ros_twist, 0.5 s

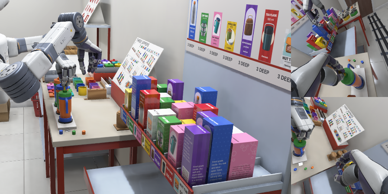R 443 -250 1163, 0 0 -100, 77 64 0, 24, tips 15 27 125, 24 66 125, 6 66 125, -10 40 66, -21 39 59. L 372 -25 1050, 1 -6 -100, -50 87 -6, 0, tips 15 -39 124, 24 -52 126, 6 -53 126, -10 -41 61, -22 -40 55. Base. Camera 228 -1577 1471, 32 90 -29, 95 -32 5

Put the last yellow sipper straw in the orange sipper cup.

right_twist: {linear: {x: 0.000, y: 0.000, z: 0.000}, angular: {x: 0.00, y: 0.00, z: 0.00}}
right_gripper: {position: 0.024}
right_thumb: {thumb_x: 0.000, thumb_y: 0.000, thumb_z: 0.000}
right_index: {index_x: 0.000, index_y: 0.000, index_z: 0.000}
right_middle: {middle_x: 0.000, middle_y: 0.000, middle_z: 0.000}
right_ring: {ring_x: 0.000, ring_y: 0.000, ring_z: 0.000}
right_little: {little_x: 0.000, little_y: 0.000, little_z: 0.000}
left_twist: {linear: {x: 0.000, y: 0.000, z: -0.002}, angular: {x: 0.00, y: 0.00, z: 0.00}}
left_gripper: {position: 0.000}
left_thumb: {thumb_x: -0.001, thumb_y: 0.006, thumb_z: 0.001}
left_index: {index_x: -0.001, index_y: -0.005, index_z: 0.000}
left_middle: {middle_x: 0.000, middle_y: -0.005, middle_z: 0.001}
left_ring: {ring_x: 0.000, ring_y: 0.000, ring_z: 0.000}
left_little: {little_x: 0.000, little_y: 0.000, little_z: 0.000}
cmd_vel: {linear: {x: 0.000, y: 0.000}, angular: {z: 0.000}}
